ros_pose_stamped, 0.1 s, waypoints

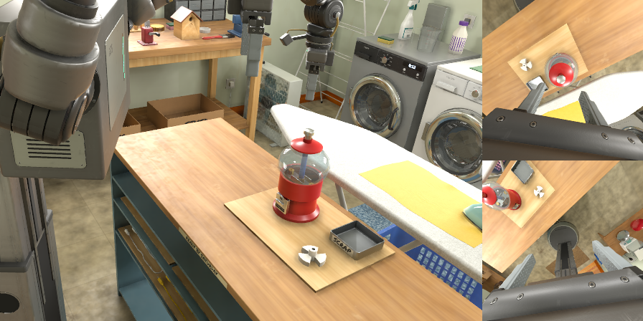R 379 -78 579, 0 0 -100, 0 -100 0, 110. L 592 274 394, 0 0 -100, 21 98 0, 66. Base. Camera 283 -896 828, 11 87 -49, 99 -7 8
right_pose: {position: {x: 0.3792, y: -0.0775, z: 0.5789}, orientation: {x: -1.000, y: 0.000, z: 0.000, w: 0.000}}
right_gripper: {position: 0.1100}
left_pose: {position: {x: 0.5921, y: 0.2736, z: 0.3939}, orientation: {x: -0.106, y: -0.994, z: 0.000, w: 0.002}}
left_gripper: {position: 0.0660}
base: {forward: 0.0000, left: 0.0000, turn_left: 0.000}

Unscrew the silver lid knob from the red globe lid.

right_pose: {position: {x: 0.3793, y: -0.0779, z: 0.5795}, orientation: {x: -1.000, y: 0.000, z: 0.000, w: 0.000}}
left_pose: {position: {x: 0.5917, y: 0.2735, z: 0.3890}, orientation: {x: -0.188, y: -0.982, z: 0.000, w: 0.002}}
left_gripper: {position: 0.0645}
base: {forward: 0.0006, left: 0.0000, turn_left: 0.000}
